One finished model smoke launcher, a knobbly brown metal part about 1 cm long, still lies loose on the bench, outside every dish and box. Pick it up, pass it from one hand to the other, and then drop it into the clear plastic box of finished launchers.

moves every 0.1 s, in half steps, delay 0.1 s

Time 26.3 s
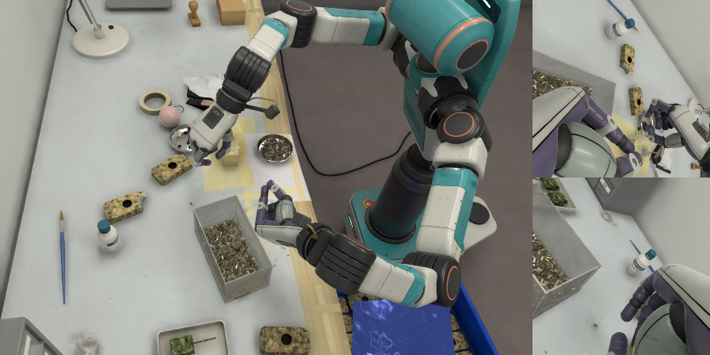C552 R488691405500600500425500434001t517533604i518563605m507536587r492531578l482532570e535663496 L517666369491504600570429509000t522460622i521446621m506471583r492475578l481472575e599702342

R502500500e494512500 L500500500e490512497
Re496510500 Le492510499
hold
R502498500e498504500 L502500500e498506500
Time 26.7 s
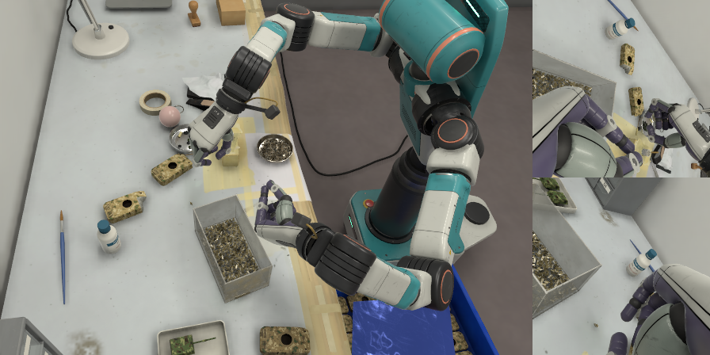C552 R488691405500600500425500434001t517533604i518563605m507536587r492531578l482532570e535665496 L517666369491504600570429509000t522460622i521446621m506471583r492475578l481472575e597704342

hold
hold
hold
hold
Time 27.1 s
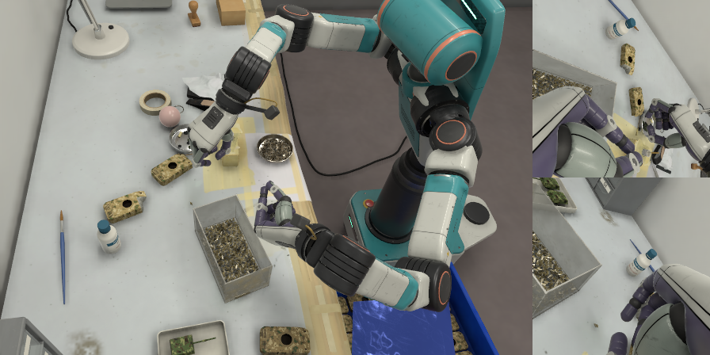C552 R488691405500600500425500434001t517533604i518563605m507536587r492531578l482532570e534665496 L517667369491504600570429509000t522460622i521446621m506471583r492475578l481472575e597704341

hold
R492514495500508500500e502498494
R487526491500516500500e503500484
R479540486500524500500e504512474
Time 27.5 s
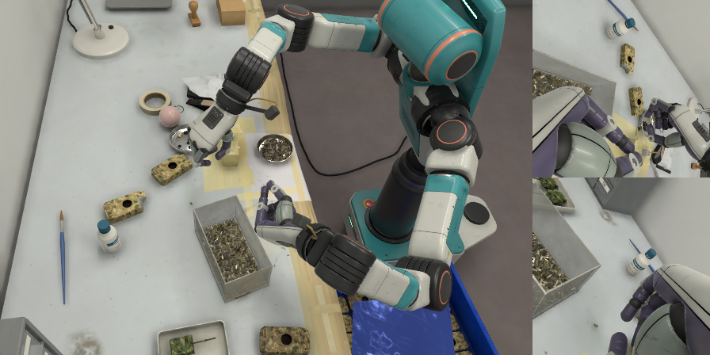C552 R488692405500600500423500436001t517533604i518563605m507536587r492531578l482532570e535665496 L517667369491504600570429509000t522460622i521446621m506471583r492475578l481472575e597704341

R475550484500528500500e506516468
R477552484500530500500
R477552484500530500500
R477556484500530500500
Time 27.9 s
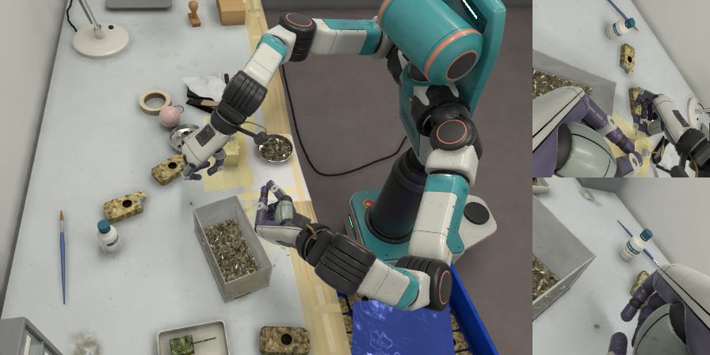C552 R482703401500600500411500455001t517533604i518563605m507536587r492531578l482532570e537669487 L517667369491504600570429509000t522460622i521446621m506471583r492475578l481472575e597704341

R481556487500528502500
R487550491500520502500
R488544493500510500500
R492534495500504500500
